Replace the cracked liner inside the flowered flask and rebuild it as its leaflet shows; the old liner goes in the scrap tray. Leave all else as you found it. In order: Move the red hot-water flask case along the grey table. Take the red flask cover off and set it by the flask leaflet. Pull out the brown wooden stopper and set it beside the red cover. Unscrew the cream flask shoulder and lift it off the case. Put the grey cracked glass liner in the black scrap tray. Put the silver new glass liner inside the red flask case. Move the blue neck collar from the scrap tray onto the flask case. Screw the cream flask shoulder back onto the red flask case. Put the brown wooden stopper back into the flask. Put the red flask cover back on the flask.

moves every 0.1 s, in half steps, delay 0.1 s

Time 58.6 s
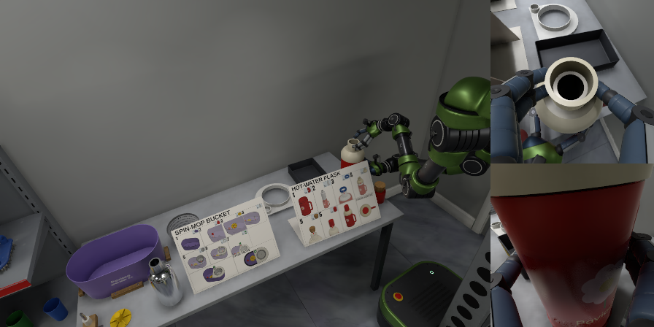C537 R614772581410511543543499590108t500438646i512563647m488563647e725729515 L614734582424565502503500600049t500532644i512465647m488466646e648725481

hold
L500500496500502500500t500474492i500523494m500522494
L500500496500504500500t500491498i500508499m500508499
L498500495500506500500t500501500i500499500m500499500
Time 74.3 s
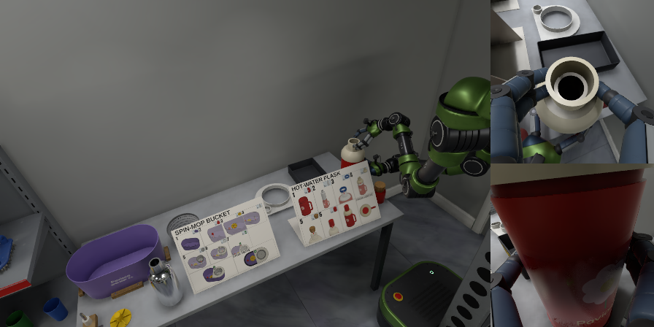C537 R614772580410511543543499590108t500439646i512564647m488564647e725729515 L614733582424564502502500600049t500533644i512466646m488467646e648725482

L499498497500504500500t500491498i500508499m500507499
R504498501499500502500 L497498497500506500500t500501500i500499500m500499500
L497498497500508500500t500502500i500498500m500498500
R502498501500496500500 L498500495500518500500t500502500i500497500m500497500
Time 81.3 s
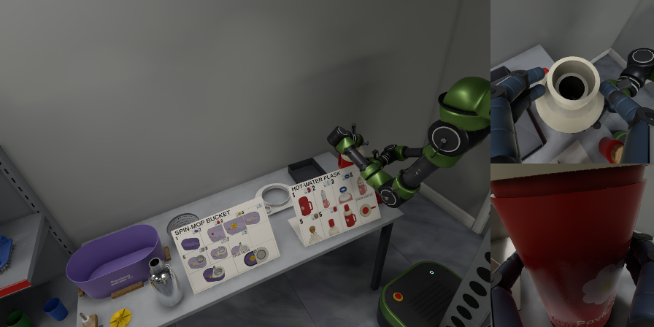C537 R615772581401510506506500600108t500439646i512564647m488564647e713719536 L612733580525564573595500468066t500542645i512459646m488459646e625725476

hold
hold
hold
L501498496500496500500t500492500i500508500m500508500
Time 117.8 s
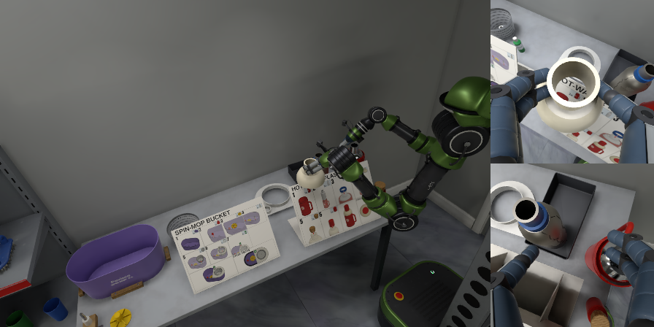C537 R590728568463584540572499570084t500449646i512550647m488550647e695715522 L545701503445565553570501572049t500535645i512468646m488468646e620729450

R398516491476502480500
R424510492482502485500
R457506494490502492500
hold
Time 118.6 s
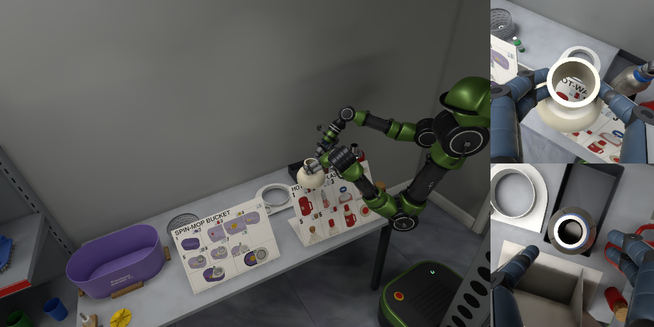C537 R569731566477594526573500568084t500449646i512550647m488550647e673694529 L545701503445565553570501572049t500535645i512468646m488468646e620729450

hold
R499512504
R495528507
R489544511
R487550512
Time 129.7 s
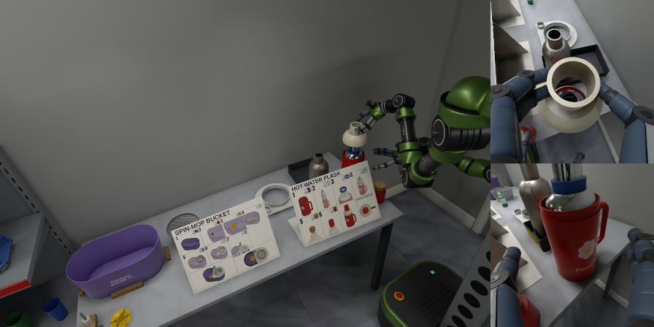C537 R640758573408524532533500594126t500425646i512574647m488574647e742732499 L615710582424565502503501600049t500535645i512468646m488468646e650720491

hold
R481504505 L500514494501498498500
R459510512 L501532492503498497500
R435516520 L501548492
R422518524 L500556496
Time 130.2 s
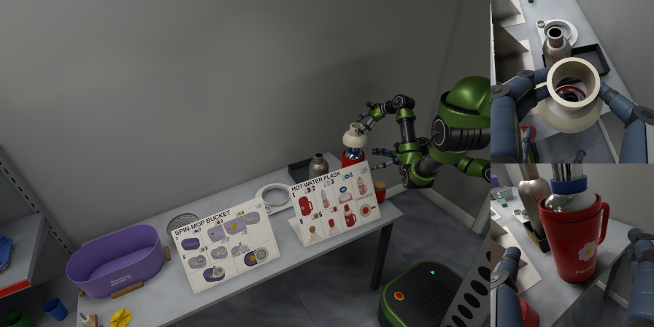C537 R636759575408524532533500594126t500425646i512574647m488574647e739732503 L615713582424565502502500600049t500535645i512468646m488468646e650721489

R415518525 L500558496501500498500
R415518525 L499558497
R423516522 L499552497
R437514519 L501546496
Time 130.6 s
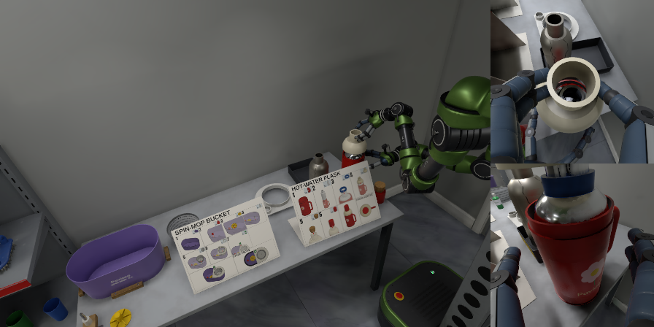C537 R622762579408524532533500594126t500425646i512574647m488574647e731730513 L615723582425566502502500600049t500535645i512468646m488468646e649723485

R461508513 L501528496
R481504505
hold
hold
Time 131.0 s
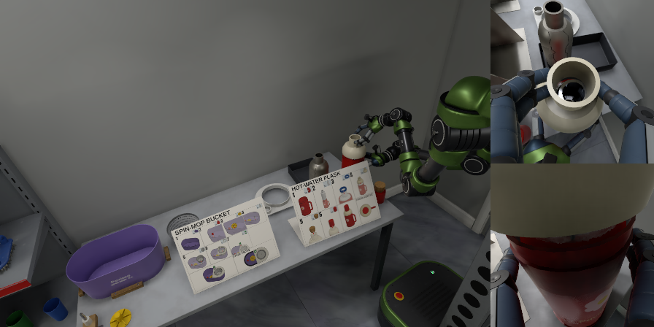C537 R616764581408524532533500594126t500425646i512574647m488574647e727729516 L615728581425566502502500600049t500535645i512468646m488468646e649724483

L501498498
hold
Rt500508500i500492500m500492500
Rt500512500i500488500m500488500
Rm500489499
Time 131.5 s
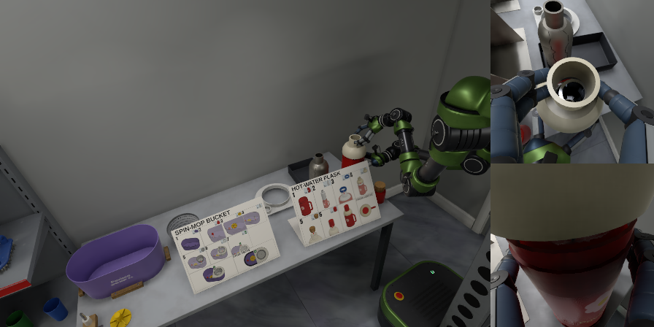C537 R615764581408524532533500594123t500429646i512569647m488569647e727729516 L615728581425566502502500600049t500535645i512468646m488468646e649724483

Rt500507500i500494500m500494500
Rt500507502i500495502m500495502
Rt500523504i500483504m500483504
Rt500538502i500471503m500471503
Rt500538501i500470503m500470503
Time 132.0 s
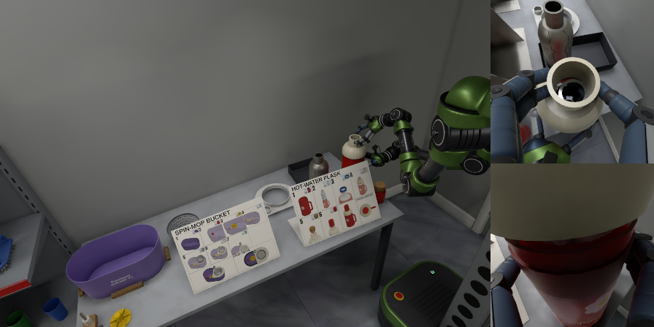C537 R615764581408524532533500594110t500437647i512564648m488564647e727729516 L615728581425566502502500600049t500535645i512468646m488468646e649724483

Rt500539499i500468501m500467501
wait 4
L501500498
L502504501
L503508503499500502500
L502512501
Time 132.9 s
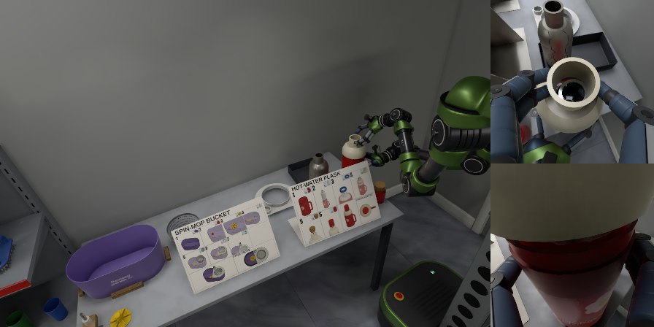C537 R615764581408524532533500594108t500438646i512563647m488563647e727729516 L615728582425566502502500600049t500535645i512468646m488468646e649724483

L501512498
L500514496
L500514496
L501514498t500464486m500526493
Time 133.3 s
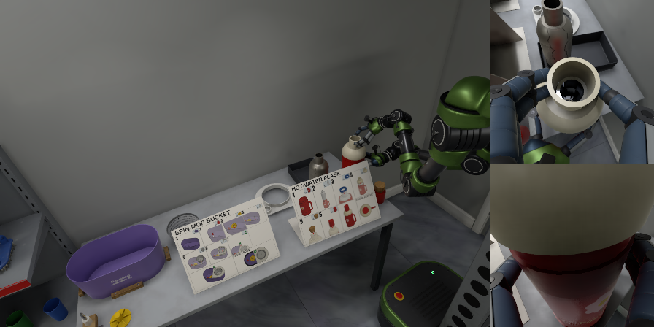C537 R615764581408524532533500594108t500438646i512563647m488563647e727729516 L615730582424565502502500600049t500535645i512468646m488468646e649724483

L501512498
L501512498
hold
hold
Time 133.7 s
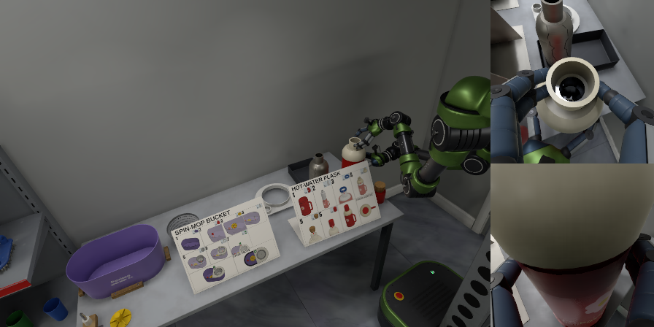C537 R615764581408524532533500594108t500438646i512563647m488563647e727729516 L615733582424565502503500600049t500534645i512467646m488468646e649725482

hold
R501498498500496500500 L500504496500512500500
R501498498500492500500 L498504493500528500500
R500498500500486500500 L497506490501552498500
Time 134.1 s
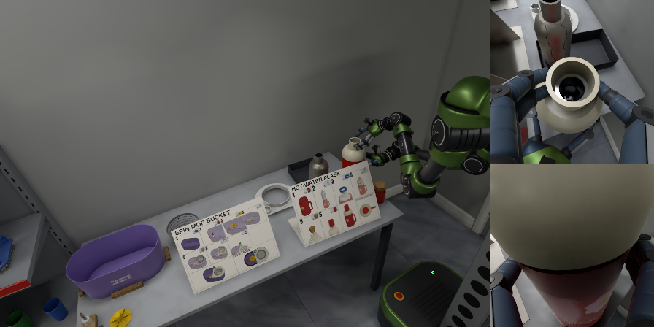C537 R615764581408524531532500595108t500438646i512563647m488563647e727729516 L615733582424565504506500600049t500534645i512467646m488467646e649725482

R500498500500482500500 L496506488499572497500
R501498503500478500500 L494506487498586499500
R501498503500476500500 L492506488500592500500
R501498503500474500500 L492506488500594500500
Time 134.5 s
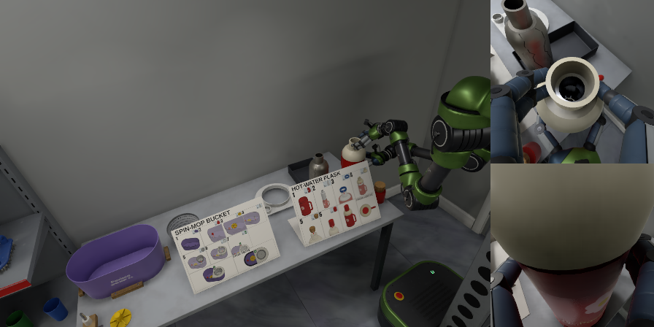C537 R615764581405524522523500597108t500438646i512563647m488563647e724728520 L615733581432566533545501589049t500534644i512467646m488467646e646729469

R501498503500474500500 L491506490501594498500
R503498503500474500500 L490506492501596498500
R503498503500474500500 L490506494501596498500
R503498503500474500500 L489506496501596498500
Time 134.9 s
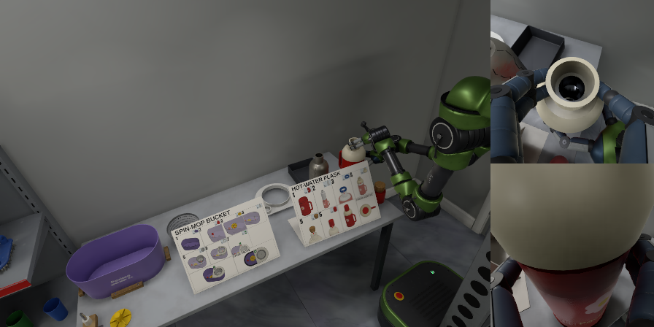C537 R615764582403524507507500600108t500438646i512563647m488563647e719724529 L614733581464566566588501547049t500534644i512467646m488467646e641731460

R504498501500474500500 L491506496501596498500
R502500501501474498500 L490506498501596498500
R502498501501476498500 L490506498501592498500
R502498501501480498500 L490504498501578498500
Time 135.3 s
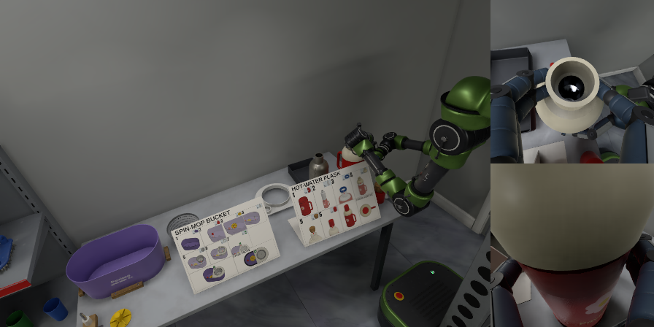C537 R615764582403524494493500600108t500438646i512564647m488564647e715719537 L613733581504565576600500494049t500533644i512467646m488467646e632728469

R503498499500484500500 L492504499500558500500
L496504499498534499500
L499504497498516499500
R503498497500496500500
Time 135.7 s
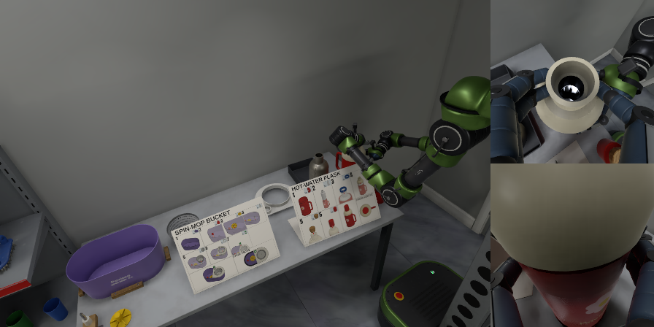C537 R615764582404524488487500599108t500439646i512564647m488564647e712716541 L613733581523565572595500470049t500534644i512467646m488467646e627725476

hold
R503498497
hold
L501498498500500500500
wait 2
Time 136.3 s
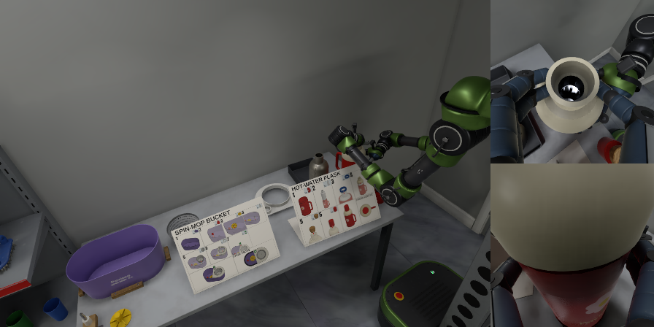C537 R615764582404524487486500599108t500439646i512564647m488564647e712716542 L613733581523565572595500469049t500534644i512467646m488467646e626725476

hold
hold
L501498498
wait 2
R503498497500502500500 L501502498500498500500t500475493i500521495m500520496
L500504500500496500500t500493499i500506499m500506499
L501504498498494499500t500501500i500499500m500499500
R503498497500504500500 L503504499498492499500t500502500i500498500m500498500
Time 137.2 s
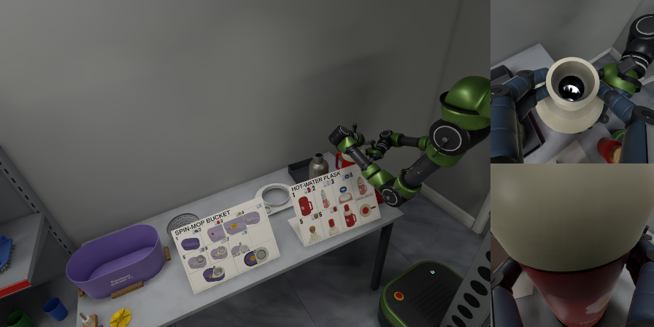C537 R615764582404524487487500599108t500439646i512564647m488564647e712716541 L613733581522565572595501470051t500535645i512467646m488467646e627725476

R501500496500510500500 L503504499500482500500t500502500i500496500m500496500
R501500496500518500500 L504502500502468501500t500503500i500495500m500495500
R502500494500536500500 L509500499502434501500t500505500i500494500m500494500
R502500490500552500500 L515496499502402501500t500506500
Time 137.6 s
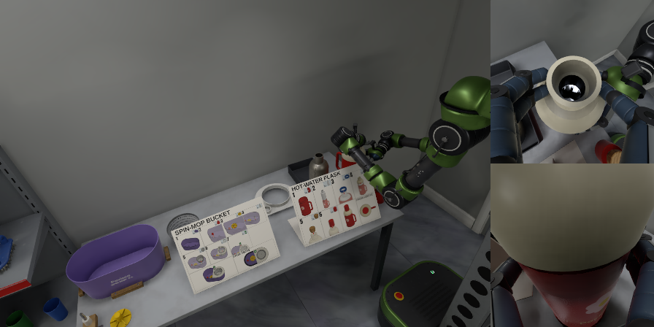C537 R615764582403524491491500600108t500438646i512563647m488564647e714718539 L613734581516566574598500479058t500538645i512463646m488464646e629726473

R502498488500562500500 L516496498502382501500t500503500
R502498488500564500500 L516494498504378501500t500501501
R502498490499562502500 L513494501504382501500
R498498493499560502500 L513494505506388502500
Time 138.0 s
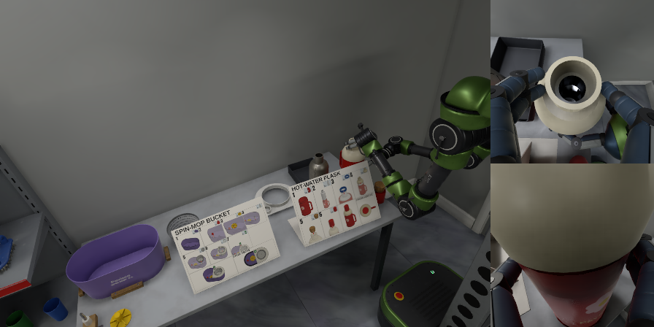C537 R615764581406525525525500597108t500438646i512563647m488564647e726729518 L614734581465567566589501546066t500543645i512459646m488460646e642731460

R498498493499558502500 L512494509506390502500
R498498493501558503500 L513494511506390502500
R499498491501558503500 L511492511504390501500
R501498492499550502500 L512490509504404501500
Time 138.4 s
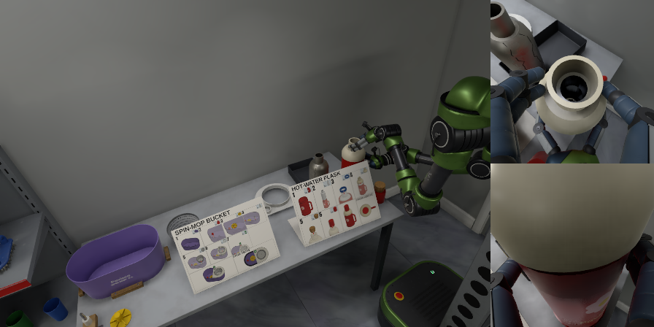C537 R615764581419524554556500583108t500438646i512563647m488564647e732731507 L614735582432566532544501590066t500542646i512459646m488460646e646729470

R502496494500540500500 L509490505503426503500
R501496496500524500500 L506494502503454503500
hold
hold
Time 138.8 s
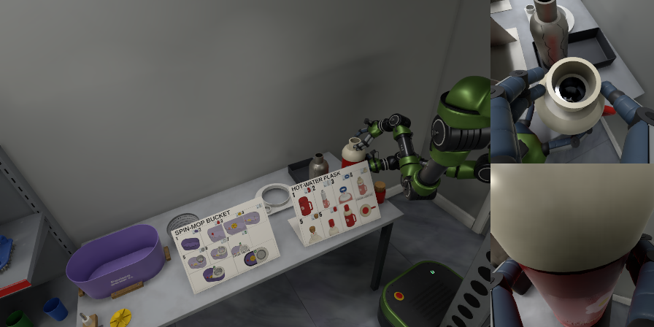C537 R615764581432525570572500570108t500438646i512563647m488564647e733732504 L615733582424564503504500600066t500542646i512459646m488460646e649725481

hold
hold
L501498498500502500500t500496500i500504501m500504501
R501498498500498500500 L501498498500504500500t500488500i500512501m500511501
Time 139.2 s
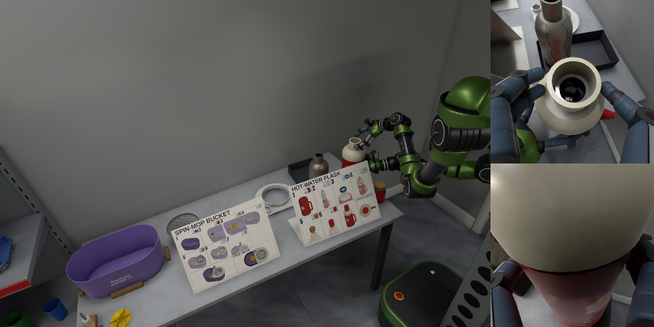C537 R615764581433524570572500569108t500438646i512563647m488564647e734732504 L615734582423564502503500600066t500542646i512459646m488460646e649725481

L499498497500506500500t500492499i500507500m500507500
R501498498500496500500 L499498497500506500500t500498500i500502500m500502500
R501498498500494500500 L500500496500512500500t500493499i500505499m500506499
R503498499500488500500 L500500496500522500500t500478495i500516497m500516497
